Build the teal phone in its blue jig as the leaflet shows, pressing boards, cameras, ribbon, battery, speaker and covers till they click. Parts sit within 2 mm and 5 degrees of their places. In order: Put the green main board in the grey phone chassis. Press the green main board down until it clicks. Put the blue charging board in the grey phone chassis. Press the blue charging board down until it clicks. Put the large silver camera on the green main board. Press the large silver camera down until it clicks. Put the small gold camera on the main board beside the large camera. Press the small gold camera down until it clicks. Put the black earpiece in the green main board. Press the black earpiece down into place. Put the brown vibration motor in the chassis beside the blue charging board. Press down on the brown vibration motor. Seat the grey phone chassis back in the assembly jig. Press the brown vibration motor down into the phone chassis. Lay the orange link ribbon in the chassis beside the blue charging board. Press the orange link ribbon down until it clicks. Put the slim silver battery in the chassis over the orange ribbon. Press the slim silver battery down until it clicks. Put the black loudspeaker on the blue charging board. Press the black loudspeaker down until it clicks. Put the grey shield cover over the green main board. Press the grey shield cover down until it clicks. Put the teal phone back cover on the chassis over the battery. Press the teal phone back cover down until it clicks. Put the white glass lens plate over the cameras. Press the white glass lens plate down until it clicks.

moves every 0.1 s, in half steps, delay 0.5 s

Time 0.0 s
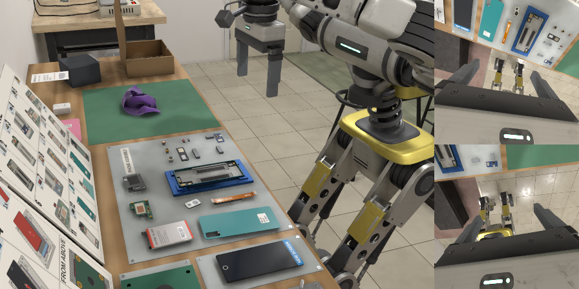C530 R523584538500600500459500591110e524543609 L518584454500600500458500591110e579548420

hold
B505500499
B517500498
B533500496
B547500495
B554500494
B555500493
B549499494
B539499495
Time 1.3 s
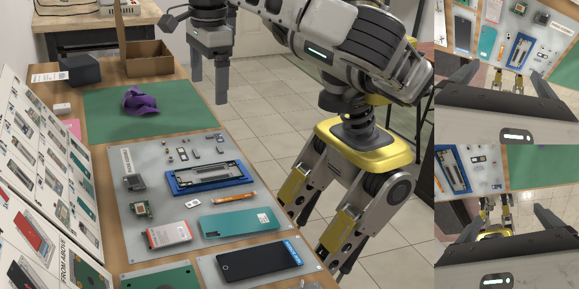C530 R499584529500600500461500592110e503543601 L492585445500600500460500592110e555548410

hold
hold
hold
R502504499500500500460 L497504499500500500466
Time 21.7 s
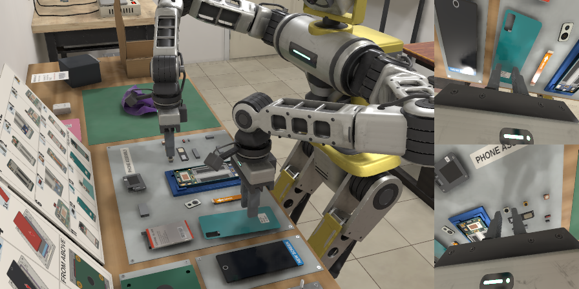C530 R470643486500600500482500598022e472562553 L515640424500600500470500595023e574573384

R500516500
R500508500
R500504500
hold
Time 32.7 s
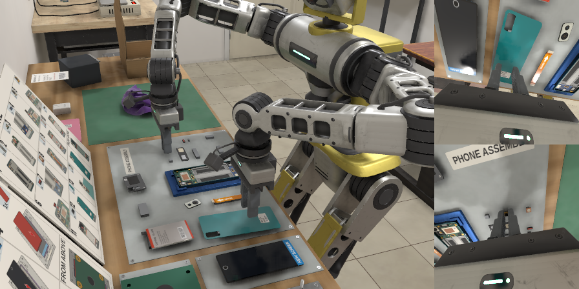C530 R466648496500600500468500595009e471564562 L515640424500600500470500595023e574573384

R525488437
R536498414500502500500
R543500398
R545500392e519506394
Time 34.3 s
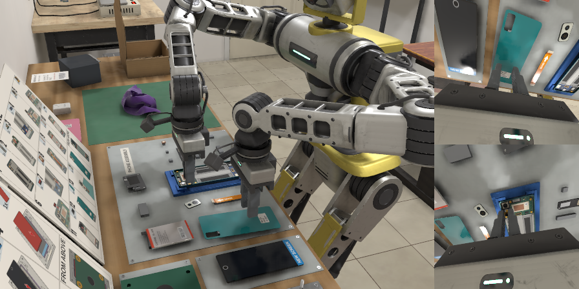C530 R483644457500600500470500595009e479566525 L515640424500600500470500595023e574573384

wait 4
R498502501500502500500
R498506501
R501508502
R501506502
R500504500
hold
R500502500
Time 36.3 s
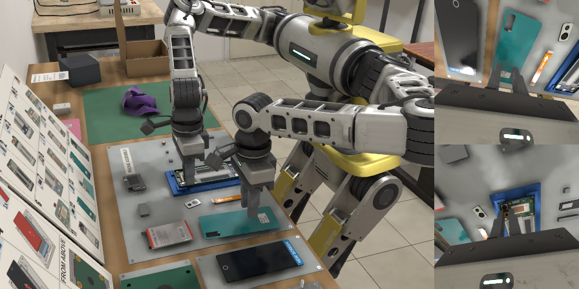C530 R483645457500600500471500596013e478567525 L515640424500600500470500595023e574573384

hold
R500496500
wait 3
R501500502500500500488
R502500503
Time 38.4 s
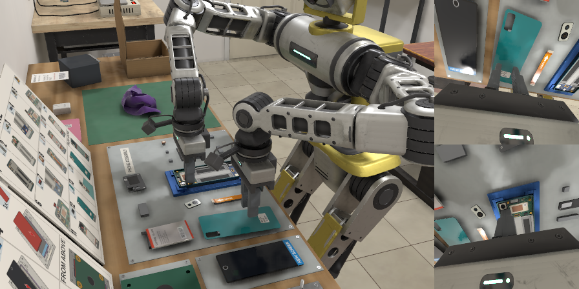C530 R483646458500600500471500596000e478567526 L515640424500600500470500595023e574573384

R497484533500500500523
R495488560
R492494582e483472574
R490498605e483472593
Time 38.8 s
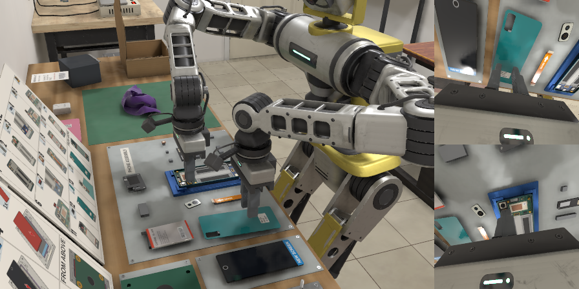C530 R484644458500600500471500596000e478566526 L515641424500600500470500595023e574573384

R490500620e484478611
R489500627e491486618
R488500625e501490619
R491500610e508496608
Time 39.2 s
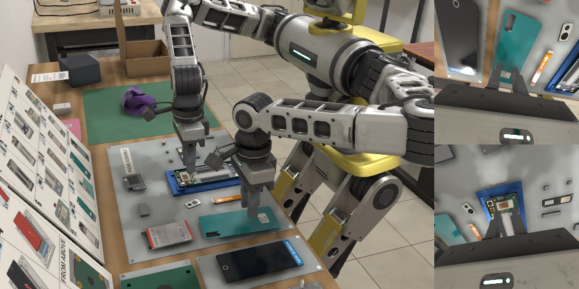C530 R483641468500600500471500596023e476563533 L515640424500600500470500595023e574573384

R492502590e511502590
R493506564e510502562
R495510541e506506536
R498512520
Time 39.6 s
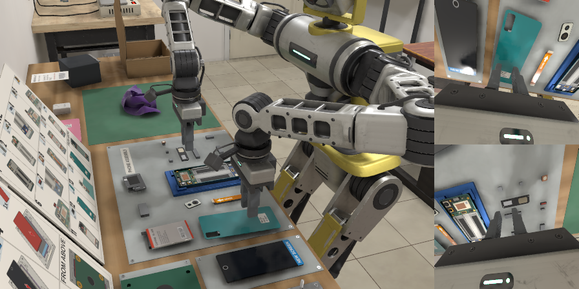C530 R480641493500600500471500596023e473558556 L515641424500600500470500595023e574573384

R500514507
R498512501
R500508500
R500504500
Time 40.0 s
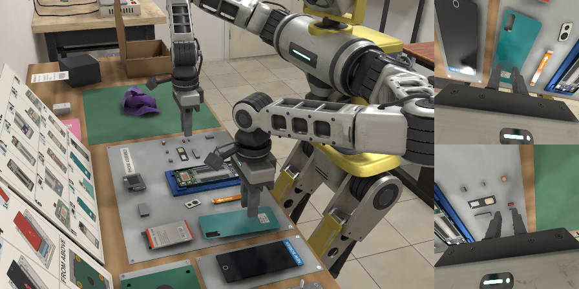C530 R479642510500600500471500596023e475558576 L515640424500600500470500595023e574573384

hold
hold
hold
hold
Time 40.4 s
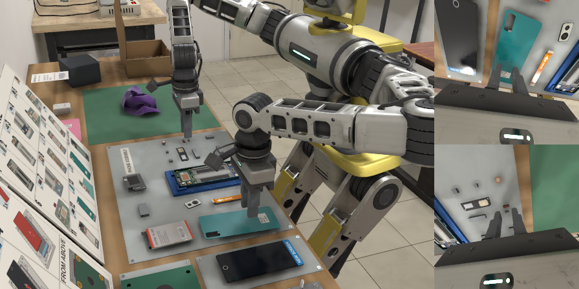C530 R478645512500600500471500596023e475559578 L515641424500600500470500595023e574573384

hold
R498502501
R498506501500498500500
R498512501
R498518501
R498520501
R500514500
R500508500
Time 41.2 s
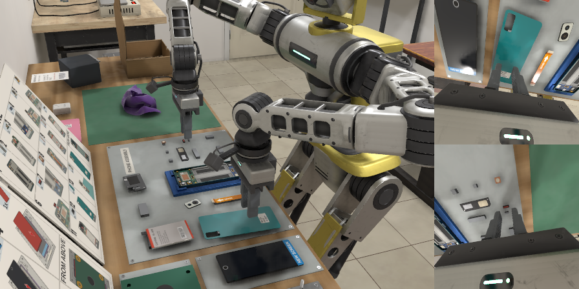C530 R478645512500600500471500596023e475560578 L515640424500600500470500595023e574573384

hold
hold
R500500500500500500488
hold
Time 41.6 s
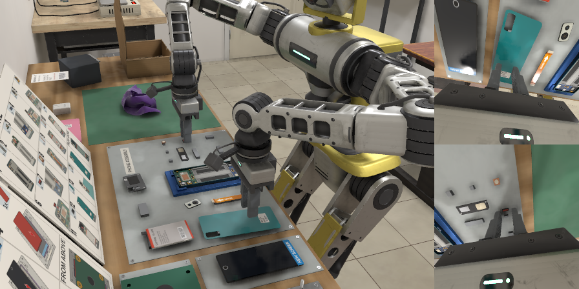C530 R478649512500600500470500595023e474561577 L515640424500600500470500595023e574573384

hold
hold
hold
hold
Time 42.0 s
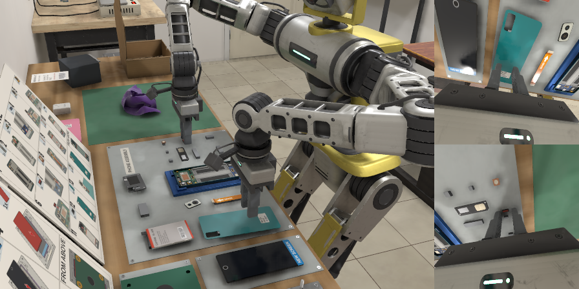C530 R478649512500600500470500595023e474562577 L515640424500600500470500595023e574573384

R500490500
R499478498
R500464496
R501458487
R500468467
R499484446e493486448
R500496420e490488416
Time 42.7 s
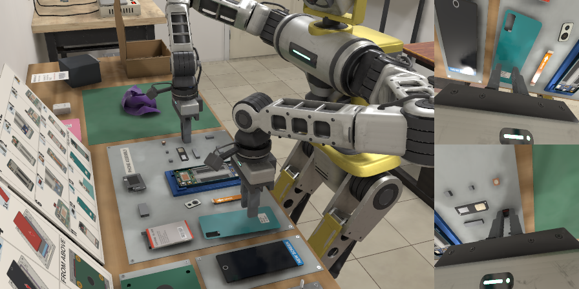C530 R478649512500600500470500595014e474562577 L515641424500600500470500595023e574573384

R500500398
R502502383
R502500379
R501500384
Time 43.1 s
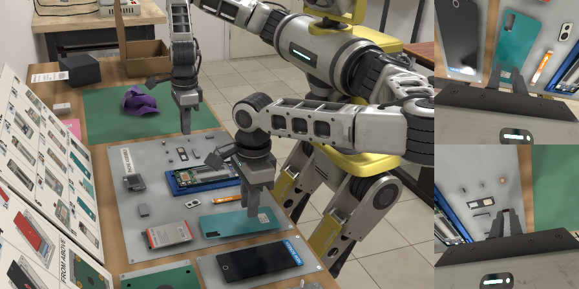C530 R478641509500600500470500595014e475558576 L515640424500600500470500595023e574573384

R501502396
R501504419
R502508442
R499512468
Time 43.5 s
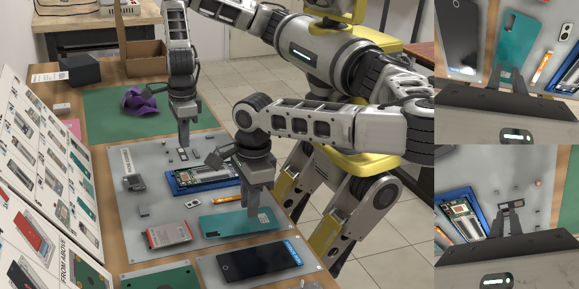C530 R478641489500600501470500595014e473558555 L515640424500600500470500595023e574573384

R498514485
R498510497
R500506500e502496496
hold
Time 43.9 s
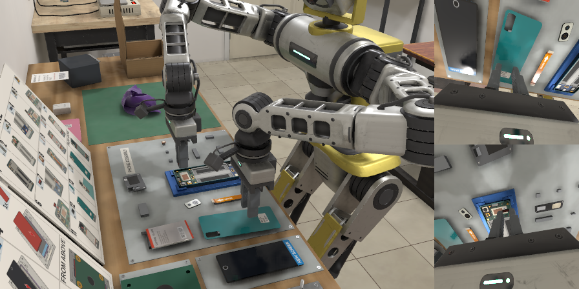C530 R479641467500600501470499595014e475563535 L515641424500600500470500595023e574573384

hold
hold
hold
hold
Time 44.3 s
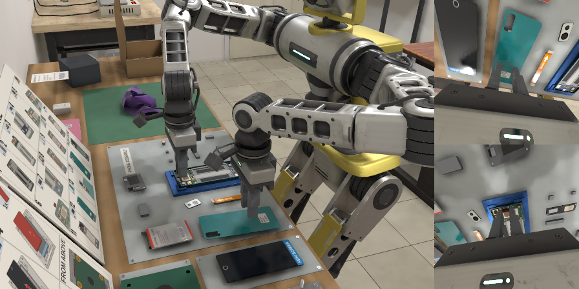C530 R479643462500600500470500595014e476566530 L515640424500600500470500595023e574573384

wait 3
R500502500
R500504500
R500506500
R499506498
R499508498
R500506500
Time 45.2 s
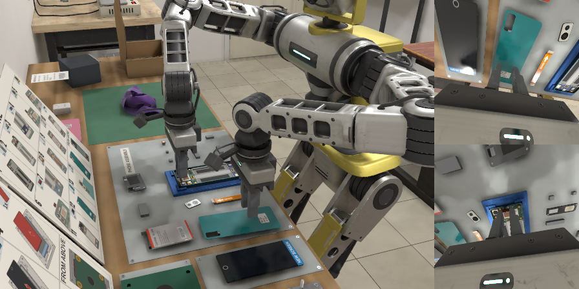C530 R479644462500600500470500595014e476565530 L515640424500600500470500595023e574573384

hold
hold
hold
hold
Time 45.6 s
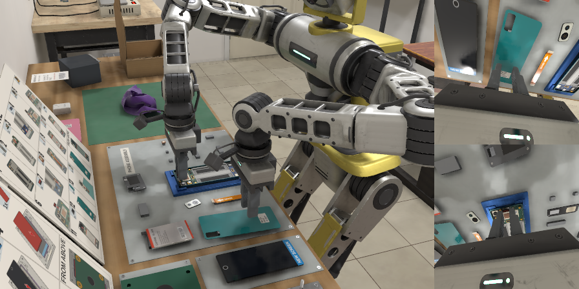C530 R478645462500600500470500595014e476565530 L515640424500600500470500595023e574573384

R500500500500500500504
hold
hold
hold
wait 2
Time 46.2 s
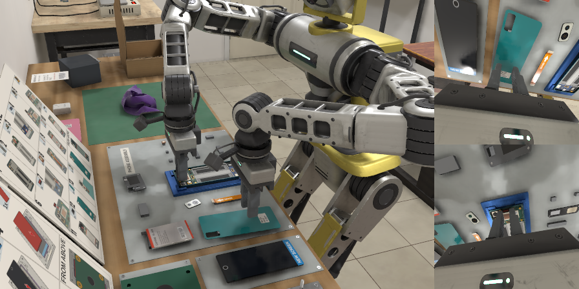C530 R478645462500600500470500595014e476566530 L515640424500600500470500595023e574573384

hold
hold
R500500500500500500483
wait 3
R501502502
R499504503
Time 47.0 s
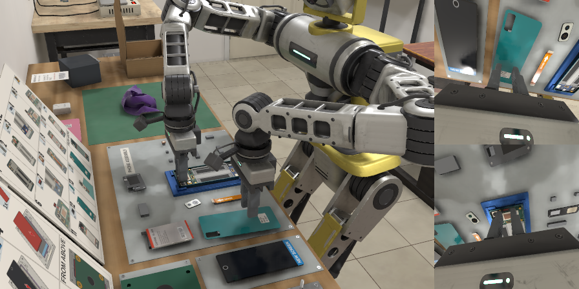C530 R478645462500600500470500595018e476566530 L515640424500600500470500595023e574573384

R499506503
hold
R498502501
R497502499
R497504499
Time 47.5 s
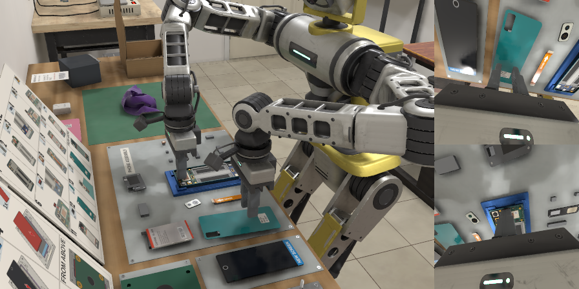C530 R479646462500600500470500595000e476566530 L515640424500600500470500595023e574573384

R500508500
R500510500
hold
hold
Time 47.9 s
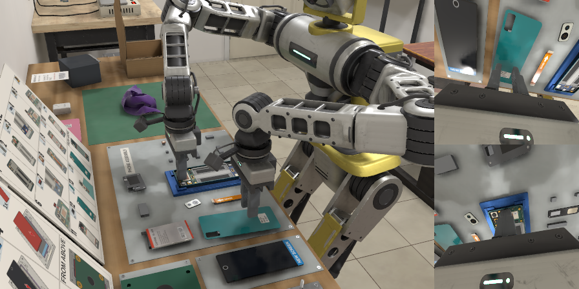C530 R478646462500600500470500595000e476566530 L515640424500600500470500595023e574573384

hold
R500498500
R500488500
R498484501
R499486506
R494486520
R487484539500500500519
R477486569
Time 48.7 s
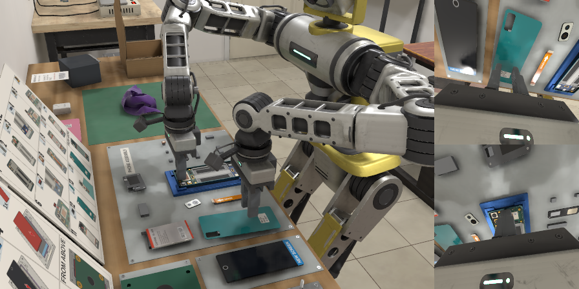C530 R478646462500600500470500595000e476566530 L515641424500600500470500595023e574573384

R469494595
R464498612e486484606
R461500619e494484612
R465500614
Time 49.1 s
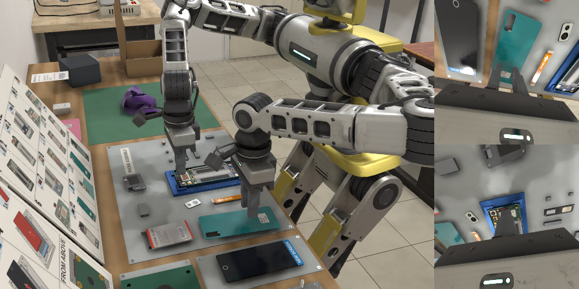C530 R478643464500600500470500595000e476564533 L515641424500600500470500595023e574573384

R468502600
R476502574
R486506549
R493506523
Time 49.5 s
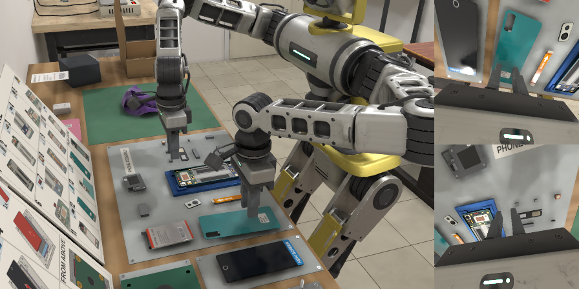C530 R471641483500600500470500595019e472561551 L515641424500600500470500595023e574573384

R496506509
R498506501
hold
R500502500
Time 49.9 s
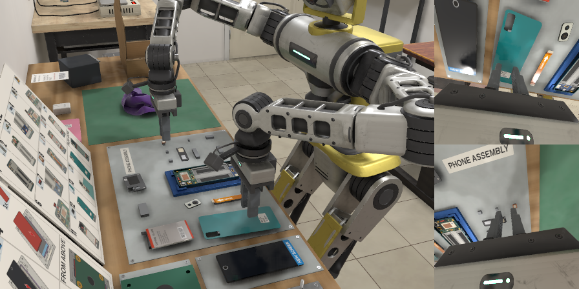C530 R464642504500600500470500595019e473561571 L515640424500600500470500595023e574573384

hold
hold
hold
hold
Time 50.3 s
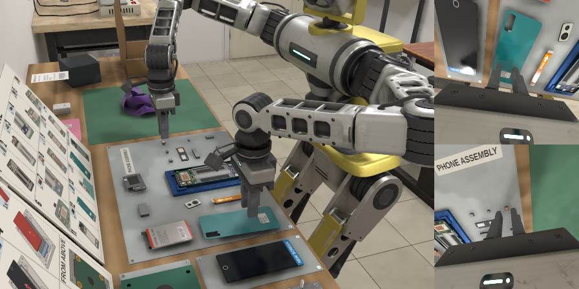C530 R463643507500600500470500595019e473562574 L515640424500600500470500595023e574573384

hold
R499502498
R497508499
R498514501500498500500
R498518501
R500518500
R500514500
R500510500
hold
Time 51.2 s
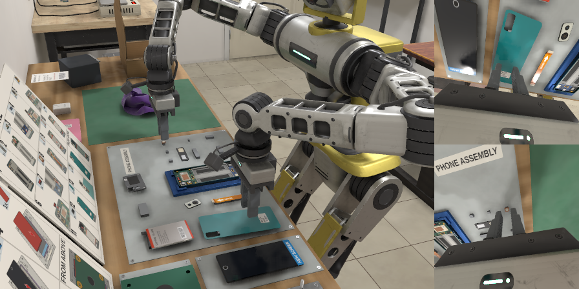C530 R463644507500600500470500595019e473562573 L515640424500600500470500595023e574573384

hold
R500500500500498500490
hold
hold
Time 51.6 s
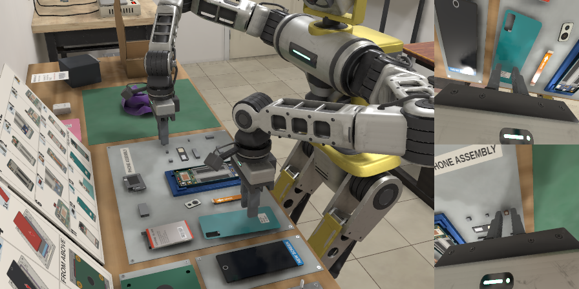C530 R463647507500600500469500595019e472564573 L515640424500600500470500595023e574573384

R500500500500502500497
hold
hold
hold
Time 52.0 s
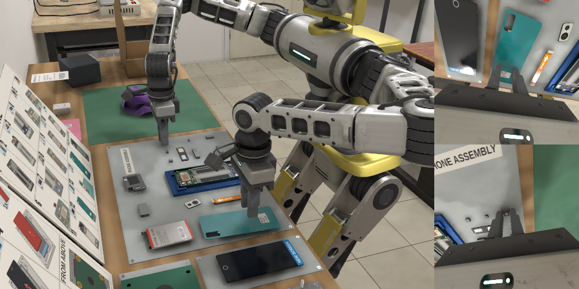C530 R463648507500600500469500595009e472564573 L515640424500600500470500595023e574573384

hold
R500492500
R500482500e504486502
R503470498e507480503
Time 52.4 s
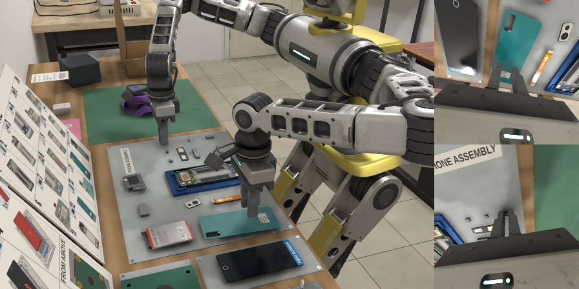C530 R463648507500600500469500595009e472564573 L515640424500600500470500595023e574573384

R512466493e506480499
R528476480e503486489
R548488468e499486472
R572496453e498484452
R590498439e500482432
R603500431e504482415
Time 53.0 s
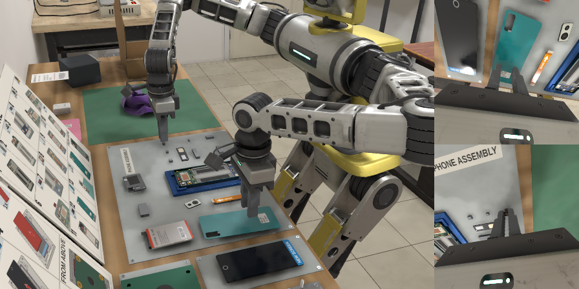C530 R463644507500600500469500595009e473562573 L515640424500600500470500595023e574573384

R609500430e509484405
R604500433499502498500
R592502440
R572506453
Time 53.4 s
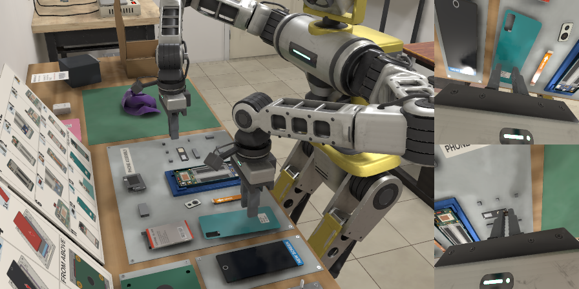C530 R473641501500600500469500595009e473559567 L515640424500600500470500595023e574573384

R552508466
R528510480
R511512491
R503510498
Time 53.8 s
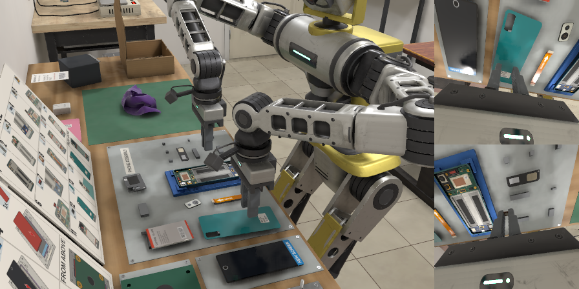C530 R495641486500600501470499595009e475555548 L515640424500600500470500595023e574573384

R500506500
hold
hold
R500500500
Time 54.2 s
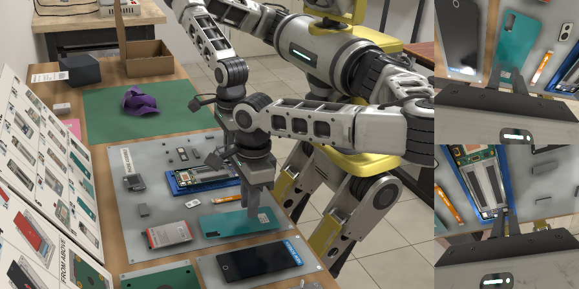C530 R507642478500600500470500595009e478556536 L515640424500600500470500595023e574573384

hold
hold
hold
hold
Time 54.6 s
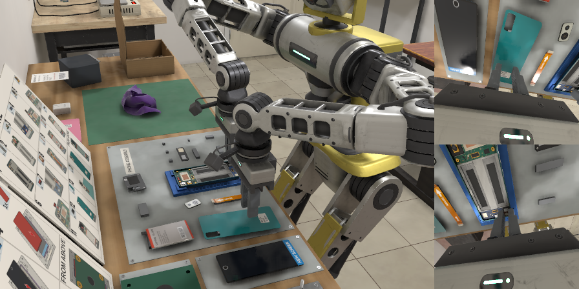C530 R508644478500600500470500595009e477557535 L515640424500600500470500595023e574573384

hold
hold
R500502500
R500506500
R500508500
R500506500
R500504500
hold
R500502500
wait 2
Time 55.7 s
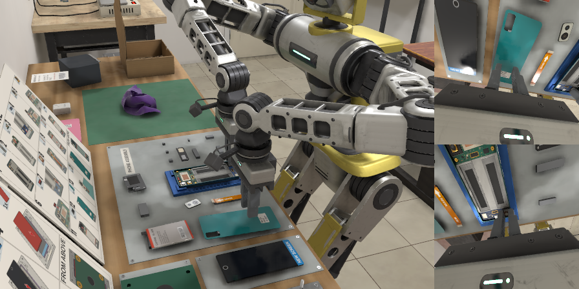C530 R508645478500600500470500595009e477557535 L515640424500600500470500595023e574573384

R500500500501500502504
hold
hold
hold
hold
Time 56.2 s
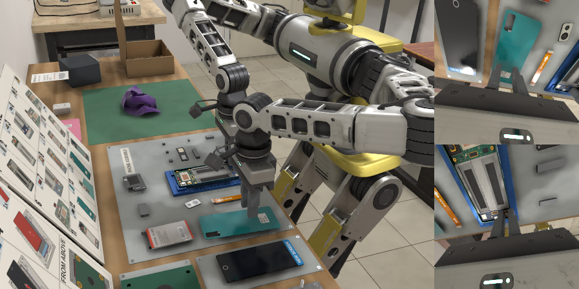C530 R508646478500600500470500595009e477558535 L515640424500600500470500595023e574573384

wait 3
R501500497499500498487
R500500496
R500500496
R501500494
R501504497
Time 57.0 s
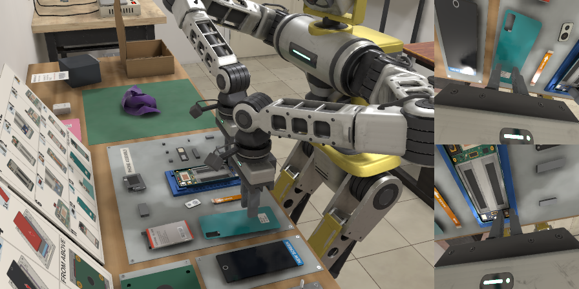C530 R508646478500600501470499595013e478557534 L515640424500600500470500595023e574573384

R500508500
R500510500
R500512500
R500514500
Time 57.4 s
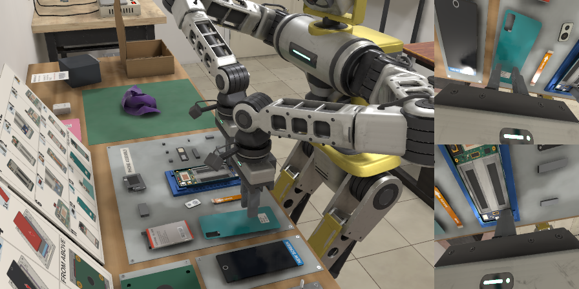C530 R508646477500600500470500595000e477558534 L515640424500600500470500595023e574573384

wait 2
R500510500
R500506500
R499506498
hold
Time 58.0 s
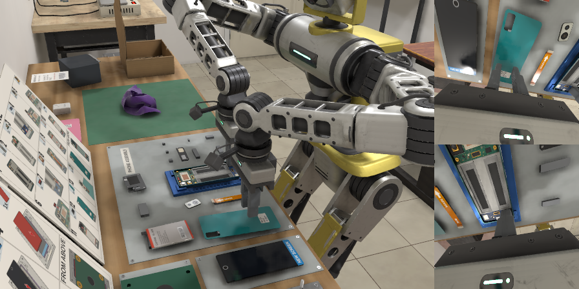C530 R508646477500600500470500595000e477558534 L515640424500600500470500595023e574573384

hold
R498506497
Re504494495
hold
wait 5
